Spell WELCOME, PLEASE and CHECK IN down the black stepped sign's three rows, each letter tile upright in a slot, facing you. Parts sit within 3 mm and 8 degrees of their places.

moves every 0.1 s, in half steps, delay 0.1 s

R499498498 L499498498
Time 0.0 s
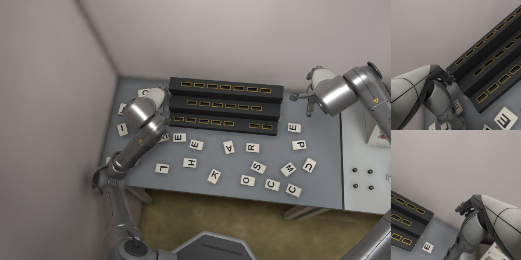C569 R573730370500600500522500598104t509490633i525612635m507613635r489613631e627706287 L453776380500600500478500402104t509510633i525388635m506387635r489387631e404789313

R501494498 L499494498
R501486498e499490502 L499484498e502486501
R501472496e499474502 L501470498e502472501
R499458496e497462503 L501456498e502458501
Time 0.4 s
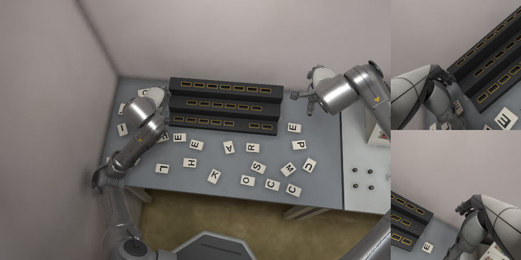C569 R573728371500600500522500598104t509490633i525612635m507613635r489613631e627705287 L453774380500600500478500402104t509510633i525388635m506387635r489387631e404788313

R499446496e495456503 L501446496e502452506
R499446498e495456505 L499446496e502452506
R499450498e497458503 L499450498e503454503
R499454498e499458502 L499454498e502456501
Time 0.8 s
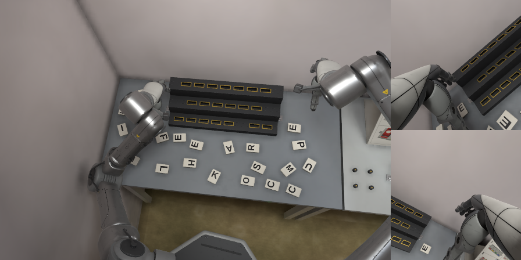C569 R573717370500600500522500598104t509490633i525612635m507613635r489613631e627696287 L453764380500600500478500403104t509510633i525388635m506387635r489387631e404779314

R501454496e499458502 L499456498e502456501
R501456496e499460502 L499456498e500456500
R499452496e497458503 L499452498e501454502
R499454498e497458505 L501454498e502456501
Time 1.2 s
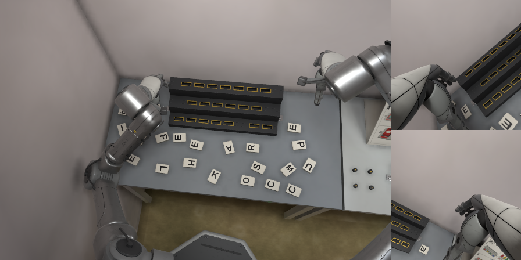C569 R573708370500600500522500598104t509490633i525612635m507613635r489613631e627687287 L453755380500600500478500403104t509510633i525388635m506387635r489387631e404769314

R499454498e497458505 L501454498e502456501
R501456498e499460502 L499456498e502456499
R501456498e499460502 L499454496e500456500
R499456496e499460502 L499456496e502458499
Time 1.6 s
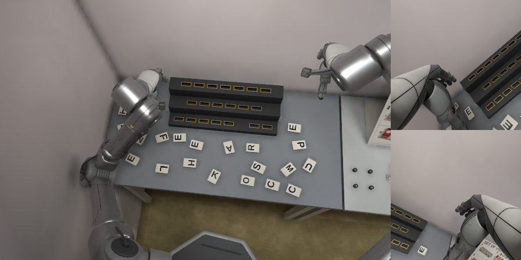C569 R573699370500600500522500598104t509490633i525612635m507613635r489613631e627677287 L453745380500600500478500402104t509510633i525388635m506387635r489387631e404760314

R499464496e499464502 L501464498e501460496
R499476496e501474502 L501476498e501472496
R501490498
hold
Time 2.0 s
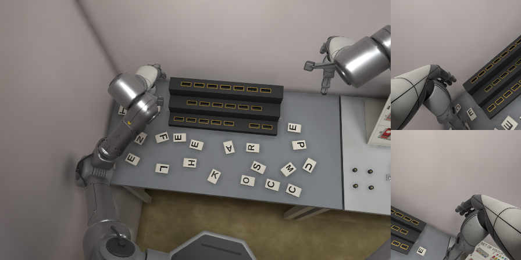C569 R573693370500600500522500598104t509490633i525612635m507613635r489613631e627670287 L453739380500600500478500402104t509510633i525388635m506387635r489387631e404752313

hold
hold
hold
B500498502
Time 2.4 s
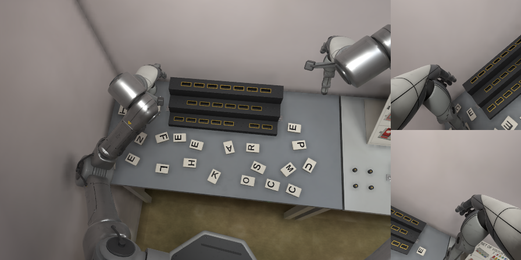C569 R573693370500600500522500598104t509490633i525612635m507613635r489613631e627669287 L453739380500600500478500402104t509510633i525388635m506387635r489387631e404752313

B501491509
B502479522
B504465536
B505453549
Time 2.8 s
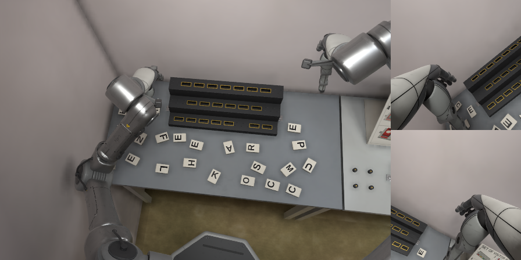C569 R571693373500600500518500598104t509490633i525612635m507613635r489613631e629669290 L451740378501600500482500402104t509510633i525388635m506387635r489387631e405752310

B507444558
B508439564
B508436567
B508437567
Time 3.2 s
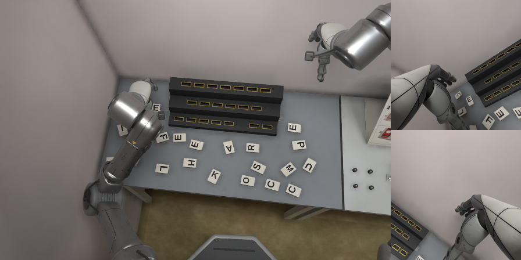C569 R568693381500600500501500600104t509490633i525612635m507613635r489613631e637669308 L449739366500600500499500400104t509510633i525388635m506387635r489387631e413752293

B508440563
B507447555
B505457545
B503469532
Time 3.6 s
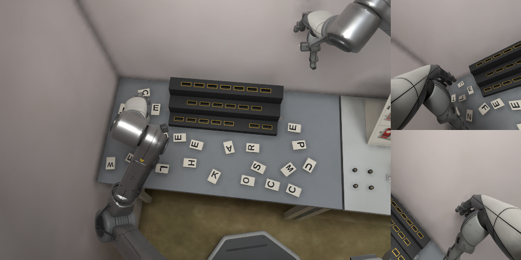C569 R562693390500600500484500599104t509490633i525612635m507613635r489613631e642669331 L447739354500600500516500401104t509510633i525388635m506387635r489387631e425752274

B502483518
hold
L493500496
hold
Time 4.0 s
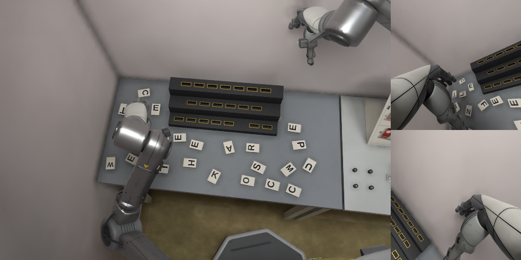C569 R560693392500600500479500598104t509490633i525612635m507613635r489613631e643669339 L447739351500600500521500402104t509510633i525388635m506387635r489387631e430752269

hold
hold
hold
Li499500500m500507500r500502500
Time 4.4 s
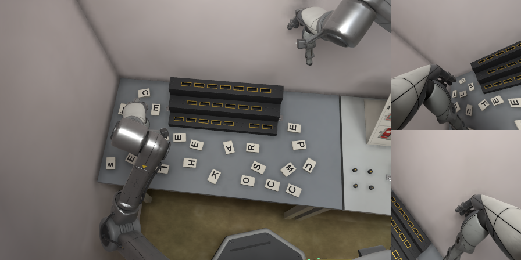C569 R560693392500600500479500598104t509490633i525612635m507613635r489613631e643669338 L446739351500600500520500402104t509510633i525388635m506387635r489387631e430752269

Li496500500m499528494r499521500
Li493500500m499554474r499555485
Li493500500m500556451r500564458
Lm501535457r501546444
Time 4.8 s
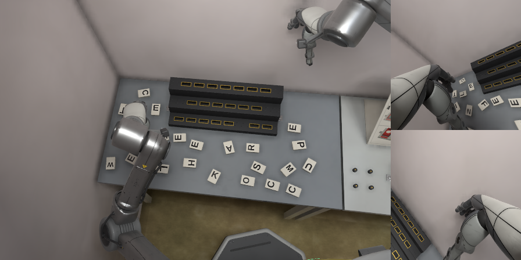C569 R559693391500600500479500598104t509490633i525612635m507613635r489613631e643669338 L446739351500600500520500402085t509510633i520388635m505430620r487426625e430752269

Lm501512475r502517456
Lm501503492
Lm500501494r501499493
Lm500500495
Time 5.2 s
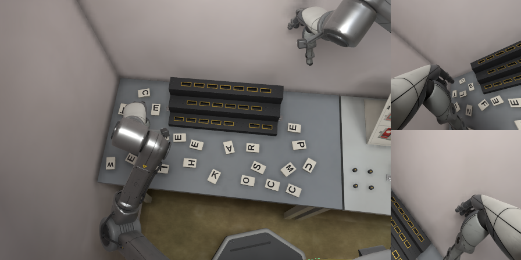C569 R560693392500600500479500598104t509490633i525612635m507613635r489613631e643669338 L446739351500600500520500402073t509510633i517388634m507453585r489457573e430752269

Ri499500500m500493500r500499500 Lr500500499
Ri496500500m499472494r499479500
Ri493500500m499446474r499445485
Ri493500499m500444451r500436458
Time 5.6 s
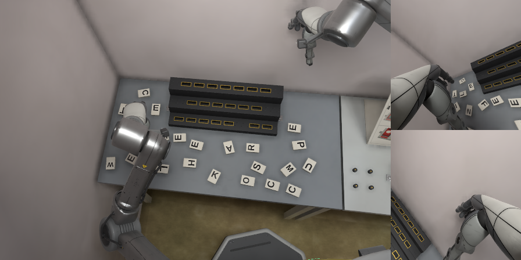C569 R560693392500600500479500598097t509490633i522612635m506594633r488601632e643669338 L446739351500600500520500402074t509510633i517388634m506453580r489457571e430752269

Rm501465457r501454444
Rm501488472r502483456
hold
Rm500499494r501500493
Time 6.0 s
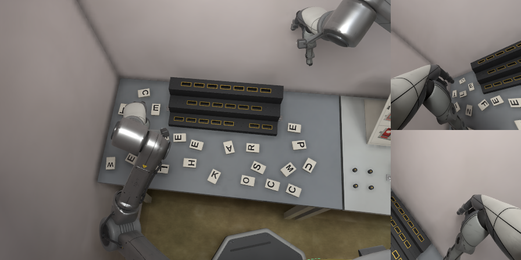C569 R560693391500600500479500598072t509490633i517608636m507547584r489543575e643669338 L446739351500600500520500402074t509510633i517388634m506453580r489457571e430752269

hold
Rm500500498
hold
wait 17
L495508512510506497500t500497501i499506502e491504480
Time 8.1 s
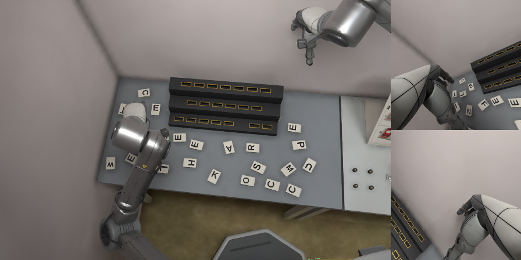C569 R560693392500600500479500598072t509490633i517608636m506547580r490543571e643669338 L446739351500600500520500402074t509510633i517388634m506453580r489457571e430752269

L489522528520512497500t501493501i499510502e490516463
L482538548525516502500t502490501i500512501
L478550566526518505500t502489500i500511500
L479558576523518510500t501491499i500508499
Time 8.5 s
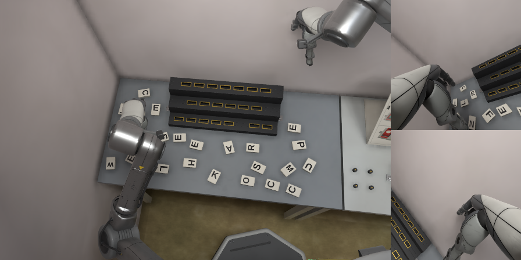C569 R559693391500600500479500598072t509490633i517608636m506547580r490543571e643669338 L443745359501599512512512401059t510502634i516400636m506453580r489457571e429755264

L477560578522518513500t502491500i500509500
L477560578521520515500t501491500i500510500
L479560576519522516500t502490500i500511500
L479560576517524516500t502490500i500511500
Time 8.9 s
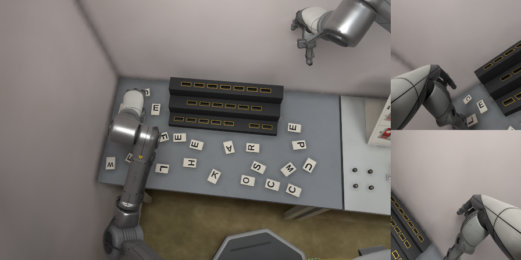C569 R560693392500600500479500598072t509490633i517608636m506547580r490543571e643669338 L438757376495597526496525403042t512490634i516411636m506453580r489457571e431758262

L477562576515528519500t502490500i500511500
L477564576513530519500t501491500i500511500
L479562576512532522500t501492500i500511500
L480562573506536523500t501493500i500511500
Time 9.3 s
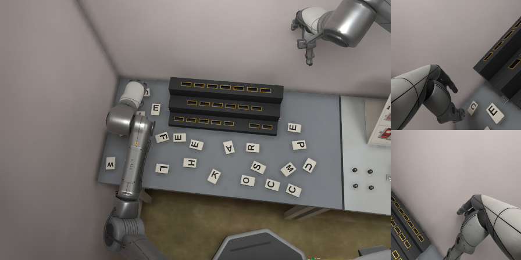C569 R559693391500600500479500598072t509490633i517608636m506547580r490543571e643669338 L433770393489593535473531409024t514479634i516424636m507453580r489457571e432756267

L479562570503538526500t501492500i500506499
L481558561499540527500t501490500i500506499
L485552552493538527500t500496500i500502499
L488542540489536528500t500498499i501507499m500500499r500500499
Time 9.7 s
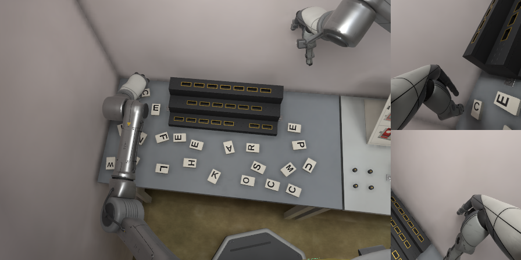C569 R559693392500600500479500598072t509490633i517608636m506547580r490543571e643669338 L429783407483590539444524421009t515469634i517434635m507453580r489457571e432746279

L494534531484534527500t500501500i500499500m501500500r499500500
L498524517484528525500t501497501i500500501m500500501r499500500
L504514507485520521500t500497501m500500501r500500501
L501506498490510511500t501496500
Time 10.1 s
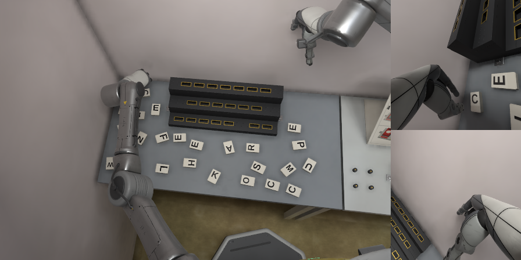C569 R560693392500600500479500598072t509490633i517608636m506547580r490543571e643669338 L427791413475590534425504434008t516468634i517435635m507453580r489457571e440733296

L503498495t501492498i501507498m500500499r501500499
Lt500498500i500500499r500499500
Li500499500r500499500
Li499496501r500500501
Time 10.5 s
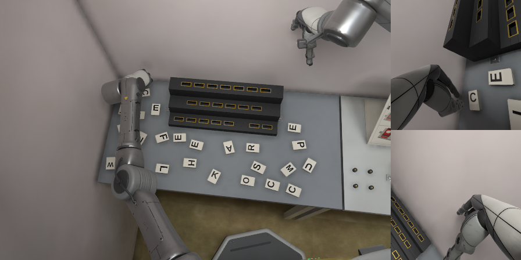C569 R560693391500600500479500598072t509490633i517608636m506547580r490543571e643669338 L427792413473591532423500436001t516462634i517438634m507453580r489456571e443730300

hold
L503496495501500502500
Le500484508
Le492472510
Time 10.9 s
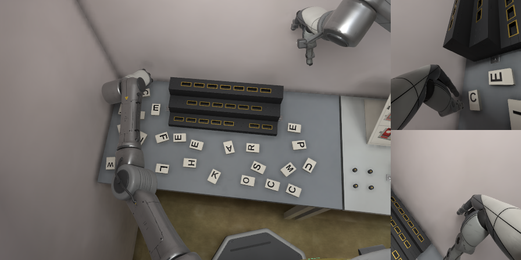C569 R560693392500600500479500598072t509490633i517608636m506547580r490543571e643669338 L427792414473591532423500436004t516464635i517435635m507453580r489457572e443730300

Le492468510
L502496493e495470514
Le500472515
L504510491503502497500
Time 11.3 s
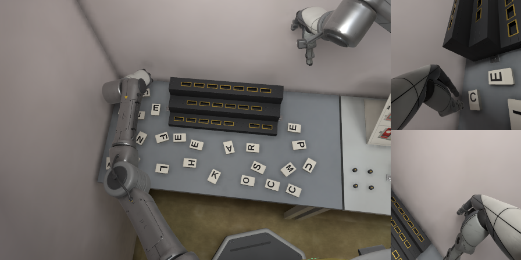C569 R560693391500600500479500598072t509490633i517608636m506547580r490543571e643669338 L427792414472590532423499436004t516464635i517435635m507453580r489457572e440725300

L505526488504506493500
L503540487504506493500
L504538491505504495500
L504528493
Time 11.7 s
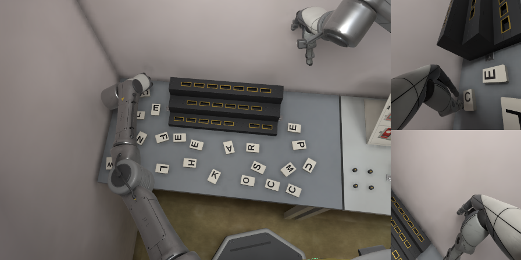C569 R559693391500600500479500598072t509490633i517608636m506547580r490543571e643669338 L427798413477590536421504438004t516464635i517435635m507453580r489457572e442725301

L508518490e553504529
L505512478e502538485
L495506464e456562443
L486504454e443556434
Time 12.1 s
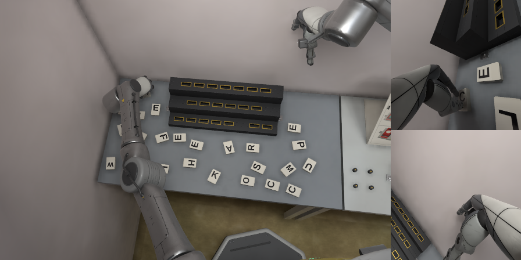C569 R560693392500600500479500598072t509490633i517608636m506547580r490543571e643669338 L427802412478590537421505439002t516462634i517435635m507453580r489457572e449728304

L484504455t500503500
L492502469
L500498484t499504500
L502488493t499505501
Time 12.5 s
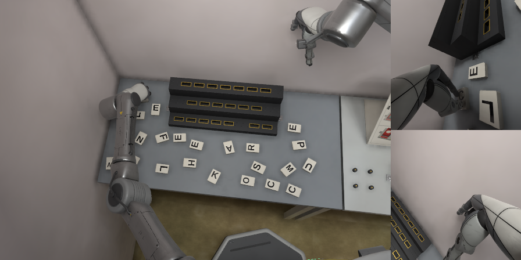C569 R559693391500600500479500598072t509490633i517608636m506547580r490543571e643669338 L425802406477590537421505439002t517462633i517435635m507453580r489457572e438737292

L503480495
L503480495t500501501
L502488493t500499500
Lt500498500
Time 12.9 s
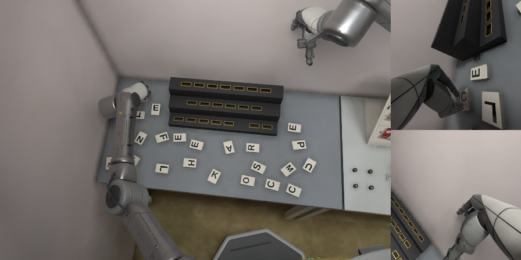C569 R560693392500600500479500598072t509490633i517608636m506547580r490543571e643669338 L425799405477590536421505439006t516466635i517435635m507453580r489457572e436737290

hold
hold
hold
L503494495
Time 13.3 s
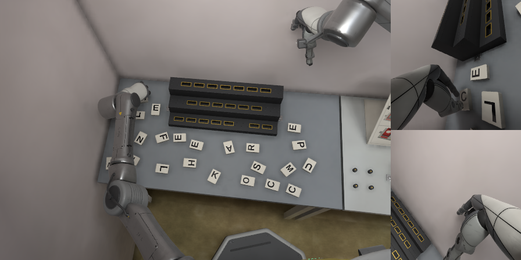C569 R560693392500600500479500598072t509490633i517608636m506547580r490543571e643669338 L425799405477590536421505439004t516464634i517435635m507453580r489457572e436737290

L502492493
L502492493
hold
hold
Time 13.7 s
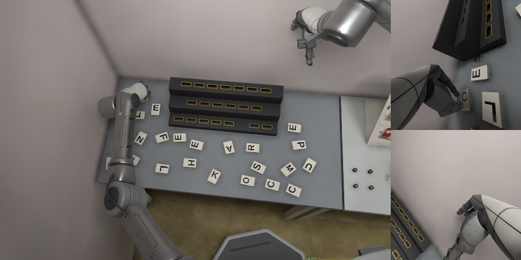C569 R559693391500600500479500598072t509490633i517608636m506547580r490543571e643669338 L425798405477590537421505439004t516464634i517435635m507453580r489457572e435737289

hold
L503474497493486489500t499503500i499496500
L502450493486472479500t499507500i499493500
L504436484481458468500t498510500i499490500
L505442474475450461500t498511500i500489500
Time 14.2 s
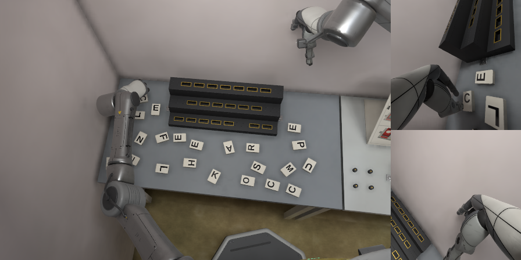C569 R559693392500600500479500598072t509490633i517608636m506547580r490543571e643669338 L425794404481593530428507431008t516467634i516432635m507453580r489457572e434736289

L508460467472446458500t498511499i500488500
L512482466472444458500t498511499i500488500
L517504469475446459500i500492500
L520518474478452462500t499504500m500500501
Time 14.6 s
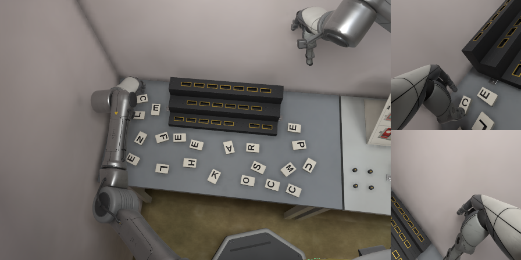C569 R560693391500600500479500598072t509490633i517608636m506547580r490543571e643669338 L427786398502600509461509408028t514480634i516418635m507453580r489457572e430736285

L520524482482462470500
L516522490486472477500
L511512495493484487500
hold
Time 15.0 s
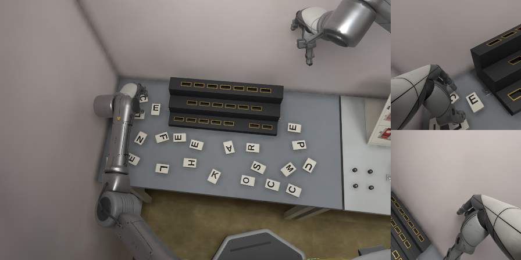C569 R559693392500600500479500598072t509490633i517608636m506547580r490543571e643669338 L432791394524597498490501400035t513484634i516414635m507453581r489457572e431740283

hold
hold
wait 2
L499498496
hold
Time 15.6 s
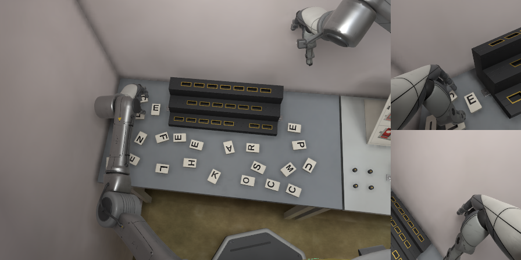C569 R559693391500600500479500598072t509490633i517608636m506547580r490543571e643669338 L432791394526597498493500400035t513484634i516414635m507453581r489457572e431740283

hold
L501498498
hold
L506500498t500501500i500499500
L524516498t500502500i500498500
L542534495500498500500
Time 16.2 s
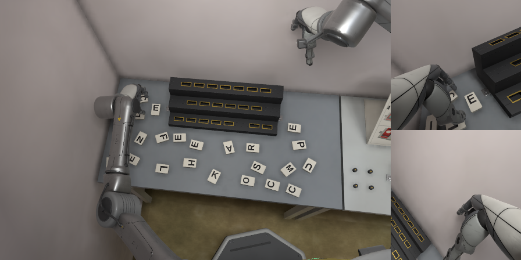C569 R559693392500600500479500598072t509490633i517608636m506547580r490543571e643669338 L432792394525597498493500400035t513484634i516414635m507453581r489457572e431740282

L544546495i500499500
L534544495
L520538497
L510528497
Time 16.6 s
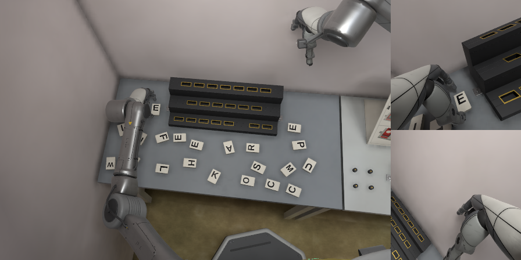C569 R560693392500600500479500598072t509490633i517608636m506547580r490543571e643669338 L439800393525597498494500400037t513486634i516412635m507453581r489457572e434746282

L501514498
hold
hold
hold
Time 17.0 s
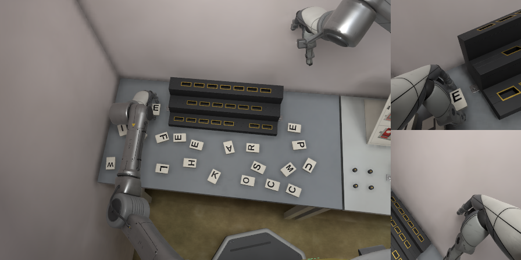C569 R559693392500600500479500598072t509490633i517608636m506547580r490543571e643669338 L440804393526597498494500400037t513486634i516412635m507453581r489457572e436747282

R502516483486510495500t501505501i500499500 L501498498t500498500i500504500
R503540466472520489500t501509501i499496500 L501500498t501496500i500505500
R505570441471522483500t502511501i500493500 L501502498i500505500
R506590422475522482500t502511500i500496499 Li500505500
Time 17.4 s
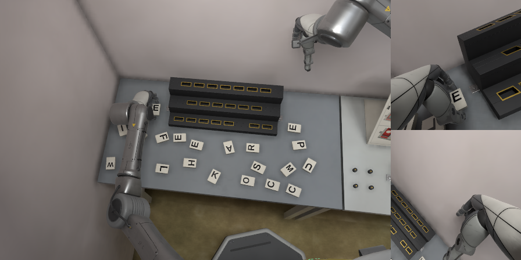C569 R560698387504599488488513599062t510497634i516601637m506547580r490543571e641669339 L440805393526597498494500400033t513484634i516416635m507453581r489457572e436747282

R511602408481520482500t502509500i500497498e495518505 Li500505500
R511606408485518481500t502509500i500496499e494500502 L501498498t500498500i500505500
R510606406487516483500t502510500i500493500e488498503 L501496498t500498500i500503500m500500499r500500499
R510606406489516482500t502510500i500490500e481504507 Lt500490499i501510498m500500497r500500497
